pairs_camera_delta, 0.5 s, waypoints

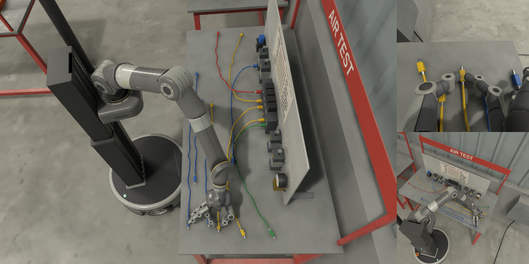R 89 405 1308, 0 94 34, -99 -5 12, 6, tips 0 -17 175, 30 126 155, 0 13 177, -30 122 159. Base. Camera 1368, -8 -49 -87

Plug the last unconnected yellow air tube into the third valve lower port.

position x=-3 y=-91 z=+30 rotation rx=-0.2 ry=-4.3 rz=-1.5 grip=-6 thumb thumb_x=+0 thumb_y=+29 thumb_z=-16 index index_x=+0 index_y=+0 index_z=+0 middle middle_x=+0 middle_y=-43 middle_z=-27 ring ring_x=+0 ring_y=+1 ring_z=+0 | base forward=+0 left=+0 turn_left=+0.0
